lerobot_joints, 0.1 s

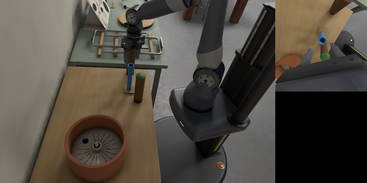R joints 44 19 102 0 58 -160, 328 -252 239, 1 0 -100, -90 -44 -1, 63. Torso joints 372. Base. Camera 591 545 839, -26 -66 -70, -95 29 8
{"j1.pos": 43.5, "j2.pos": 19.3, "j3.pos": 101.6, "j4.pos": 0.5, "j5.pos": 58.3, "j6.pos": -159.8, "grip.pos": 57, "t1.pos": 371.9, "forward.pos": 0.0, "left.pos": 0.0, "turn_left.pos": 0.0}

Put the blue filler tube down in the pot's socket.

{"j1.pos": 45.0, "j2.pos": 20.4, "j3.pos": 101.7, "j4.pos": 0.0, "j5.pos": 57.1, "j6.pos": -161.1, "grip.pos": 57, "t1.pos": 371.9, "forward.pos": -0.1, "left.pos": -0.1, "turn_left.pos": 0.0}
